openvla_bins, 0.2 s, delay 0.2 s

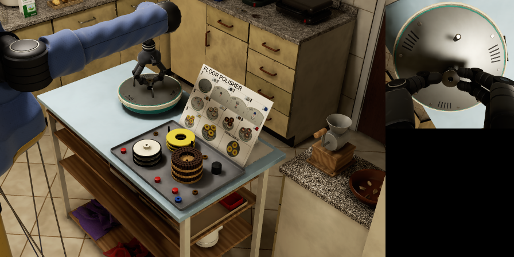R -204 -223 2510, -1 82 58, -95 17 -26, 29, tips 0 -27 159, 15 24 160, -15 26 160. Base. Camera 1393, 1 -81 -58

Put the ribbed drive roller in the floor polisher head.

127 131 130 128 128 128 24 128 128 128 128 128 128 128 128 128 128 128 128
